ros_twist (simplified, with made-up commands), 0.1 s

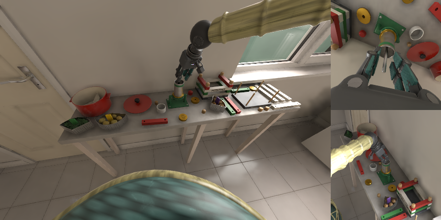R 698 46 219, 35 26 -90, -54 84 3, 34. Camera 129 16 519, 69 15 -71, 21 -98 0

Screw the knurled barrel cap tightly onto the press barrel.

twist: {linear: {x: -0.081, y: -0.090, z: -0.001}, angular: {x: 0.08, y: 0.29, z: -0.63}}
gripper: {position: 0.034}
